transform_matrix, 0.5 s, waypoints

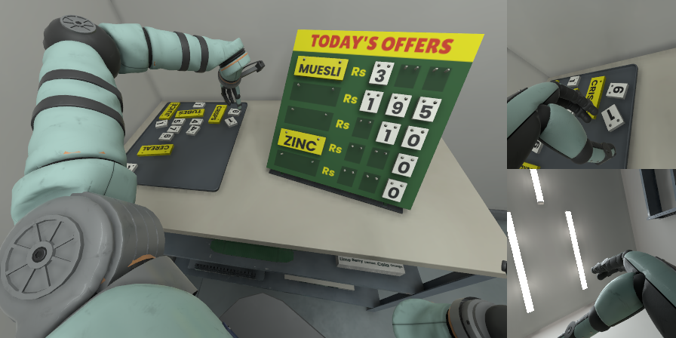R 289 -112 315, 15 44 88, 5 -90 44, 81, tips 13 -10 103, 18 89 104, 3 90 105. L 555 514 122, 8 -6 -99, -27 -96 4, 41, tips 13 -12 105, 18 -66 105, 3 -66 105. Base. Head 39 42. Camera 141 54 482, 46 47 -75, 62 -78 -10
right matrix: -0.988 0.050 0.147 0.289 0.020 -0.897 0.442 -0.112 0.154 0.440 0.885 0.315; gripper: 0.081; thumb: 0.013 -0.010 0.103; index: 0.018 0.089 0.104; middle: 0.003 0.090 0.105
left matrix: 0.960 -0.267 0.083 0.555 -0.263 -0.963 -0.060 0.514 0.096 0.035 -0.995 0.122; gripper: 0.041; thumb: 0.013 -0.012 0.105; index: 0.018 -0.066 0.105; middle: 0.003 -0.066 0.105
base: 0.000 0.000 0.000
head: 0.680 0.733

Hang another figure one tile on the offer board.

right matrix: -0.988 0.050 0.146 0.289 0.020 -0.897 0.442 -0.112 0.153 0.439 0.885 0.315
left matrix: 0.908 -0.418 0.000 0.574 -0.418 -0.908 -0.003 0.581 0.001 0.003 -1.000 0.038; middle: 0.003 -0.065 0.105
